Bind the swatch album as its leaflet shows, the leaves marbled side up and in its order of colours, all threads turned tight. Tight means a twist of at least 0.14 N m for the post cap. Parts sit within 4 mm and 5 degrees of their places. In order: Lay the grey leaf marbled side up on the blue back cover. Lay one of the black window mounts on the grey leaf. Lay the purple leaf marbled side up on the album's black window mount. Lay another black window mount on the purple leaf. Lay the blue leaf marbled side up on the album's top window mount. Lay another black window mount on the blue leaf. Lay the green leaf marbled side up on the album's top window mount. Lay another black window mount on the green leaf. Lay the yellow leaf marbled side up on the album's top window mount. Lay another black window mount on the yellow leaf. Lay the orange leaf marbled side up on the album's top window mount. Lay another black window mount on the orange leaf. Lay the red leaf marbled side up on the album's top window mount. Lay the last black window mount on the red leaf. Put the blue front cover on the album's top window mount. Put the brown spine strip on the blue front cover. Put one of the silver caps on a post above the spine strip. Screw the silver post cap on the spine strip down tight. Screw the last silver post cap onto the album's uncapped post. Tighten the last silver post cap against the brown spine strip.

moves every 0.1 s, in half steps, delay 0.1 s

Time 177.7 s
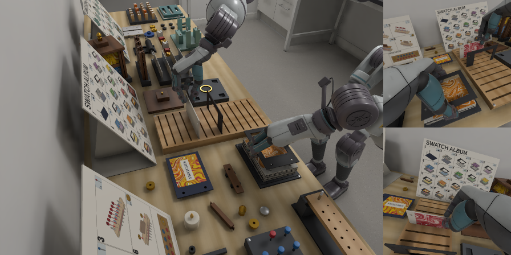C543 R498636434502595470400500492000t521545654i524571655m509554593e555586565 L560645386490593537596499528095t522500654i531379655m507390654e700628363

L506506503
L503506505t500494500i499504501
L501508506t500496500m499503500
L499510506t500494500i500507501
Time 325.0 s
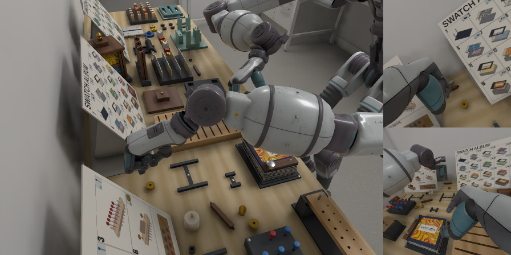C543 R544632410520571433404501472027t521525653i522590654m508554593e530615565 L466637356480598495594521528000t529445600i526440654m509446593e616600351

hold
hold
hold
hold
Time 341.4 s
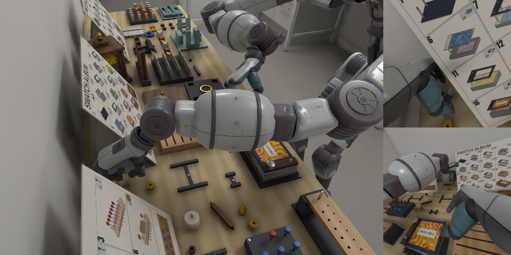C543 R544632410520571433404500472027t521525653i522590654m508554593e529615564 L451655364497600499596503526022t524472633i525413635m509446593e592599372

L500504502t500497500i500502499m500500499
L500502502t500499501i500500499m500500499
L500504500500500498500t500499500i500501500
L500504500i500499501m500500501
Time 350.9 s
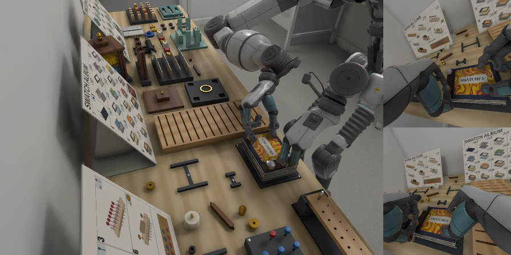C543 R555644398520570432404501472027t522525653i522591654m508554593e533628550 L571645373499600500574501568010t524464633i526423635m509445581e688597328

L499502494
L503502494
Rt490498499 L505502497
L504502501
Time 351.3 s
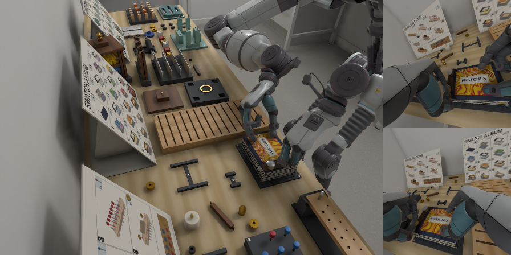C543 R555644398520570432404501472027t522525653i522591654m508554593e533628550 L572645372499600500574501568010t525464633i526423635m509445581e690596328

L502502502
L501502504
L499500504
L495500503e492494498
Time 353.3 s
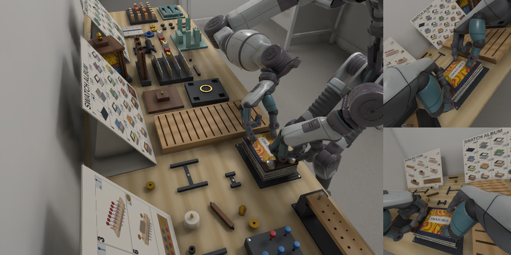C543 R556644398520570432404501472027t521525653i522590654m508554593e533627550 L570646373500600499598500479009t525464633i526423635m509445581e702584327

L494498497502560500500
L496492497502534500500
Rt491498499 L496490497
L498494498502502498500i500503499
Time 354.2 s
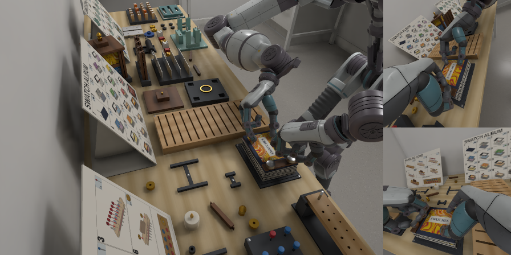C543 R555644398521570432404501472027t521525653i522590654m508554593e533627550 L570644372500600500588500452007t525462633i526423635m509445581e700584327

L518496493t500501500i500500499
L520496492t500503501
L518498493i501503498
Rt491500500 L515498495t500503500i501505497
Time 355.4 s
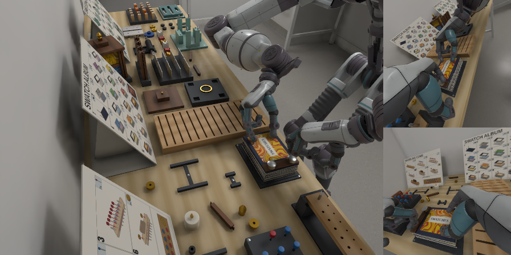C543 R556644398520570432404501472027t521526653i522592655m508554593e533627550 L583643370500600500588500452034t522480639i524405640m509446592e713576329

L487506473i499498502
Rt492498499 L478506475i499497501
Ri500499499 L470506486t501500500i499495502
L467508500
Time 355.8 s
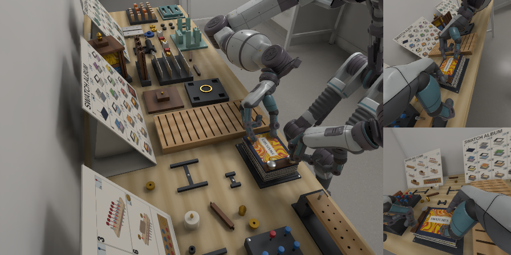C543 R556644398520570432404501472027t521526653i522591655m508554593e533628550 L579642365499600500588501452033t522480640i524407641m509446592e711578328

L471508513i499493502
L477506522
L488504528
Rt492499500 L499502528i500499500
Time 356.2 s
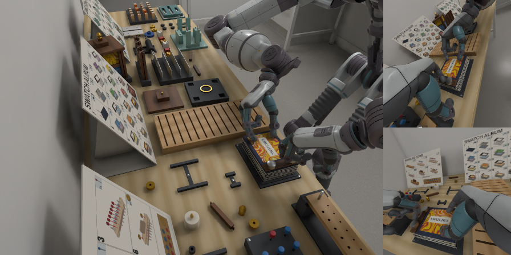C543 R555645398520570432404501472027t522525653i522590654m508554593e533627550 L575643368500600500588500452036t523480640i523401643m509446592e706581328

Ri500501501 L510500524i500502499
L519502518
L525502509i501502499
L527502497
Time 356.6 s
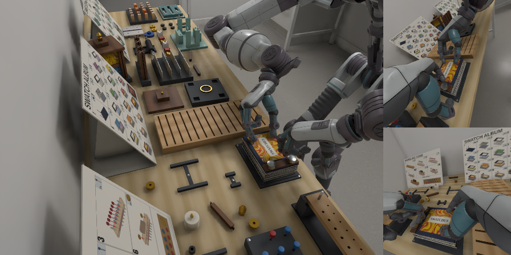C543 R556645398520570432404501472027t522525653i522591655m508554593e533627550 L578643373500600500588500452036t523480640i523401642m509446592e708580328

L525502487i501503500
L519502477i500506499
Rt492499500 L510504467i499508499
Rt492499500i499500499 L499504461i498508499
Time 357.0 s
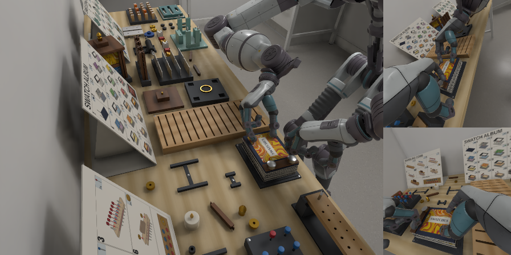C543 R556645398520570432404501472027t522525653i522591655m508554593e534628550 L583643371500600500587500451036t523480640i525400642m509446592e713577329

L485504460i498506499
Rt492497500 L474504468i497502500
L470504488i498499500
L470504498i498496501e469508494
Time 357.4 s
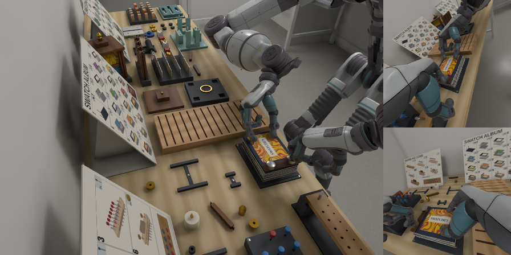C543 R556645398520570432404501472026t522526654i522591654m508554593e533627551 L580643365499600500588501452032t523480640i524410640m509446592e711579328

Ri500500501 L473506511i497493502e473510495
Rt493497500 L477506522i497492502
L488506530i497492502
L499506535i497493501
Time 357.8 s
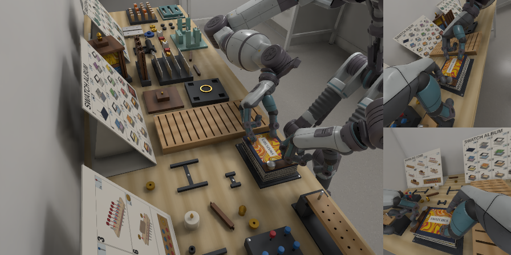C543 R555644398521570432404501472027t522525654i522591655m508554593e533627551 L575643367500600500588501453034t523480640i523406641m509446592e706581327

L511502527
Rt493498499 L517500518i499500500
Ri499500499 L512500511i500502500
L504502503i501503499
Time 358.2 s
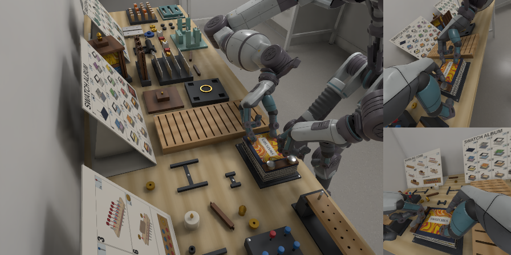C543 R555645398520570432404501472027t522525653i522591655m508554593e533627551 L577643373500600500588500452036t523480640i522401642m509446592e707580328

hold
hold
L513502498i500501500
L524502494i500501500
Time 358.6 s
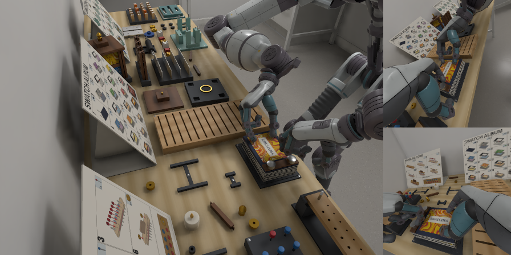C543 R555645398520570432404501472027t522524653i522590654m508554593e533627551 L578643373500600500588500452035t523480640i523403641m509446592e708580328

Rt493499500 L525502487i500503500
Ri499501501 L521502478
L510502467i499507499
L499504461i499506499
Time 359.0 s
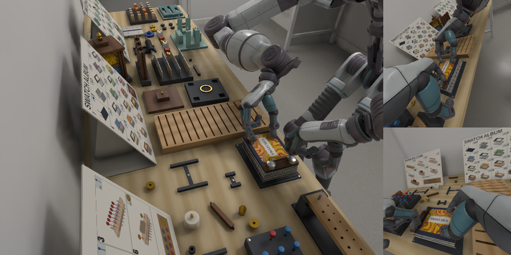C543 R555645398520570432404500472027t522525653i522591655m508554593e534628550 L583643371500600500587500451036t523480640i525401642m509446592e713577329

L485504460
L476506475i498501500
L472504488i498498501
L469504500i498496502
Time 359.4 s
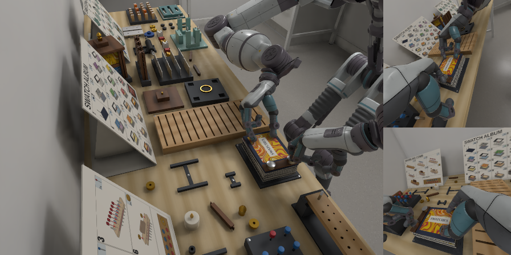C543 R556644398520570432404500472027t522525653i522591655m508554593e533627551 L580643365499600500588501452032t523480640i524410640m509446592e711578328

L471506511i497493502
L475506522i497491502
L488506530i497491502
L499506535i497492501
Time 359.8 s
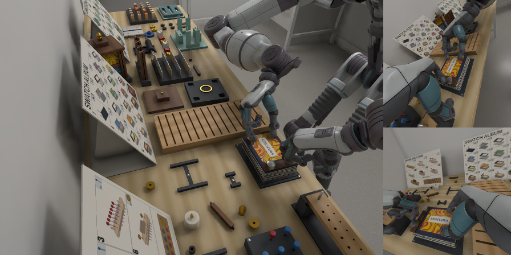C543 R555644398520570432404500472027t522525653i522591655m508554593e533627551 L575643367499600500588501453034t523480640i523405642m509446592e706581328

Ri499500499 L511502529
L519500518i499501499
L525500507i500503499
L525502499i501504500
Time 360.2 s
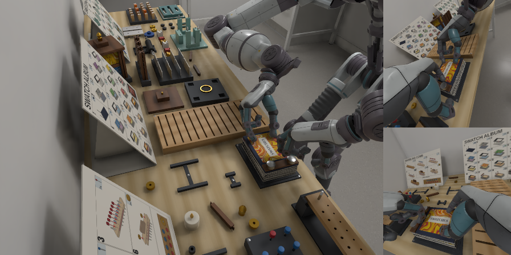C543 R555645398520570432404501472027t522525653i522591654m508554593e533627551 L578643373500600500588500452036t523480640i523400642m509446592e708580328

L523502488i501504500
L521504478i501506499
L512504468i500507499
L499504461i499507499
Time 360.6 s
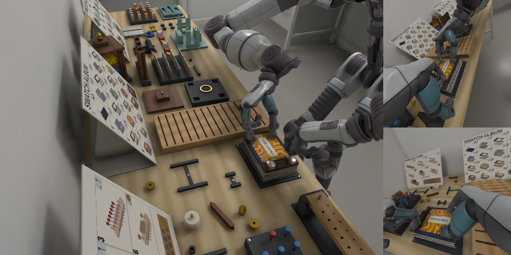C543 R555645398520570432404501472027t522525653i522591654m508554593e534627551 L583643371500600500587500451036t523480640i525401642m509446592e713577329

L483504462
Ri500500501 L474506475i498501500
L472504488e473510495
L469502500i498495501e471512494
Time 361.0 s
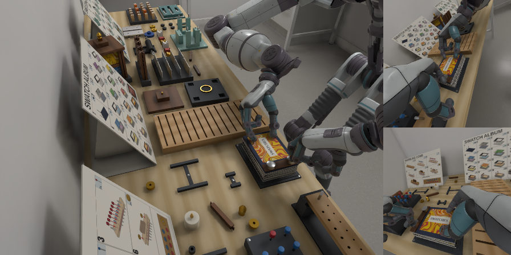C543 R555645398520570432404501472027t522525653i522590655m508554593e533627551 L580644365500600500588500452032t523480640i524411640m509446592e710578328

L471502513i497493502e473512495
L477502524i497491502
L488506530i497490502
L501506537i497492501
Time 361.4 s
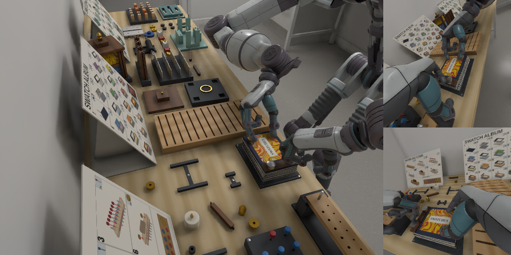C543 R555645398520570432404501472027t522525653i522590655m508554593e533627551 L575643367499600500588501453034t523480640i523405641m509446592e706581327

Ri499501499 L517504536
L532502533i499500500
L538500514i500503499
L537500487i501504499
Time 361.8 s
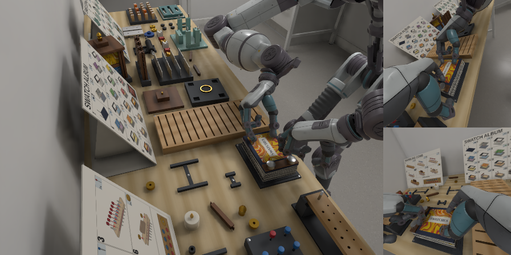C543 R555645398520570432404501472027t522525653i522591654m508554593e533627551 L580644375500600500588500452037t523480640i522400642m509446592e710579328

L518502463
L495502450
L474502448i499500500
L458502455
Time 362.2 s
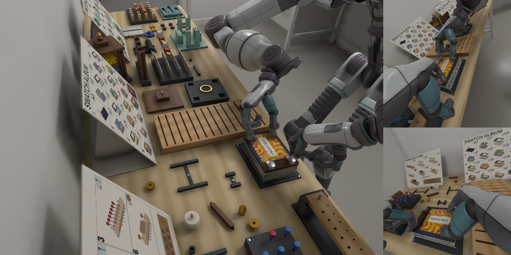C543 R556645398520570432404501472027t522525653i522591654m508554593e533627550 L583644367500600500588500452033t523480640i525407641m509446592e713577329

L452504483i498495501
L458502508
Ri500500501 L475500511
L491500504i500501500
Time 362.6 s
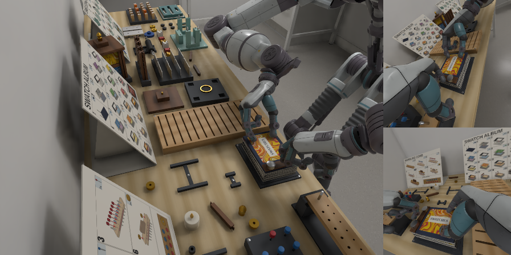C543 R555645398521570432404501472028t522525653i522591654m508554593e533627551 L574644365500600500588500452035t523480640i523403642m509446592e705582327

Li500501500
hold
L502502502
L506502524
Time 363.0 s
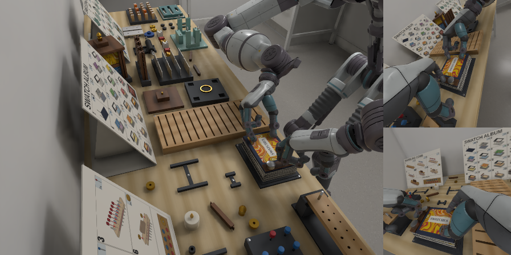C543 R555645398520570432404501472027t522525653i522591655m508554593e533627551 L574644365500600500588500452035t523480640i523404642m509446592e705582327

L512500543
L523500547
Rt493499499 L533502539
Ri499500499 L538502514
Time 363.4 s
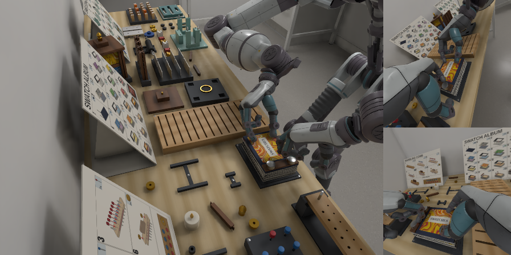C543 R555645398520570432404501472027t522525653i522591655m508554593e533627551 L577644373500600500588500452035t523480640i523403642m509446592e708580328

L536502485
Rt493500500 L518502463
L495500450
L474500448
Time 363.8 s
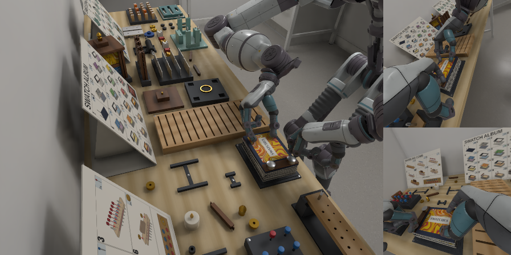C543 R556645398520570432404500472027t522525653i522591654m508554593e533627551 L583644370500600500588500452034t523480640i524405641m509446592e714577329

L458502453i498496501e473510493
L452504483i498495501
Ri500500501 L457500512i499496500
L481500535i500499500
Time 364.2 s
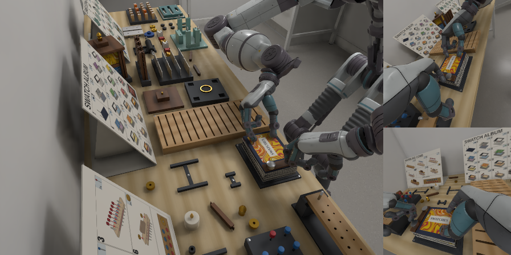C543 R555645398521570432404501472027t522525653i522590654m508554593e533628551 L574644364500600500588500452035t523480640i523403642m509446592e706580327

L505500548i500501500
L523500547
Ri499501500 L535502539
L538502514
